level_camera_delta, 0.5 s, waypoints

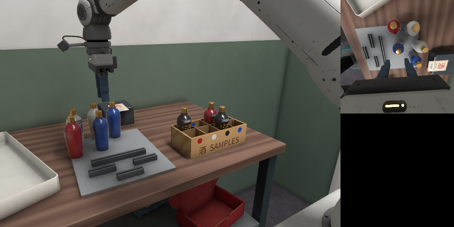R -197 181 670, 0 100 0, -47 0 88, 40. Base. Camera 363, 0 33 94, 100 0 0

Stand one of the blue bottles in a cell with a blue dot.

R482510497500508500500 B500500500
